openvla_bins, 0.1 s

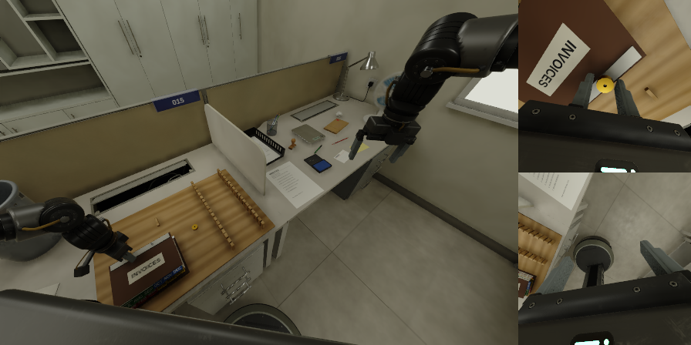R 346 -48 527, 0 69 72, 99 9 -9, 110. L -488 311 640, 0 69 72, -93 -27 26, 35. Base. Camera 776, 0 -69 -72

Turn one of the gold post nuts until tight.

128 128 128 128 128 128 255 128 128 128 128 98 97 82 128 128 128
